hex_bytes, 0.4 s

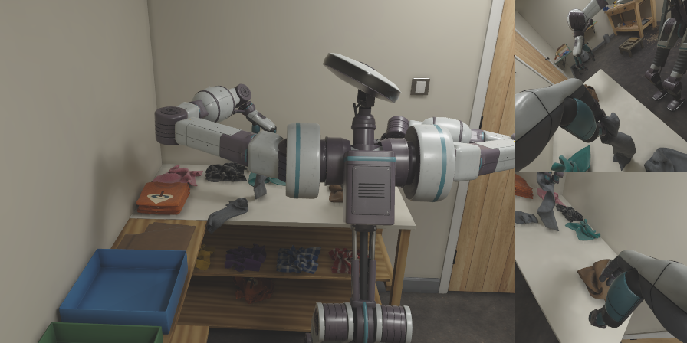R 463 811 1818, 0 100 1, -39 -1 92, 70, tips 21 13 153, 30 103 154, 6 104 154. L 24 748 1931, -1 100 -1, -98 -1 22, 0, tips 20 -45 153, 30 -63 155, 7 -59 153. Base. Camera 1815, 0 41 91, 100 0 0

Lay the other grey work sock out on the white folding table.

7D87E38018008008006838008008008008008008008008008B968D9B17FF7EE919FFF800800800800800800800800800800800800
